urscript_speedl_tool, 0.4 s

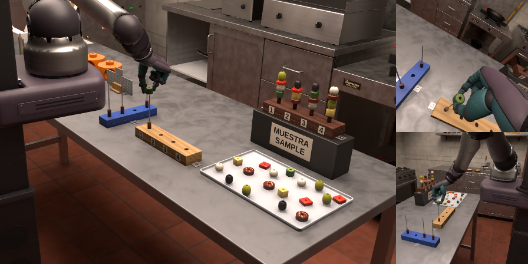R -122 493 1413, -14 98 16, 76 0 65, 9, tips 15 29 125, 15 61 125, 7 45 62, -10 42 56, -22 41 51. Base. Camera 657, 2 41 91, 100 -5 0

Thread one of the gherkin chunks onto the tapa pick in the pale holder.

speedl(in_tool([-0.005, 0.002, 0.028, 0.00, 0.00, 0.00]), a=5)
rq_move(255)
set_thumb([0.000, 0.000, 0.000])
set_index([0.000, 0.000, 0.000])
set_middle([0.000, 0.000, 0.000])
set_ring([0.000, 0.000, 0.000])
set_little([0.000, 0.000, 0.000])
set_base([0.000, 0.000, 0.000])
